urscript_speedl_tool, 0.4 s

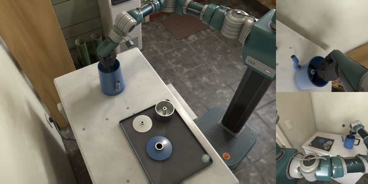R -170 800 757, -1 100 -1, -94 -1 -35, 2, tips 15 34 124, 16 57 125, 6 45 64, -10 41 58, -22 41 52. Base. Camera 966, -3 80 60, 100 4 0

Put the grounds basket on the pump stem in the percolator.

speedl(in_tool([0.144, -0.095, -0.062, 0.00, 0.01, -0.06]), a=5)
rq_move(203)
set_thumb([0.000, -0.025, 0.000])
set_index([-0.003, 0.031, 0.000])
set_middle([0.000, -0.003, 0.021])
set_ring([0.000, -0.001, 0.010])
set_little([0.002, -0.007, 0.011])
set_base([0.000, 0.000, 0.000])
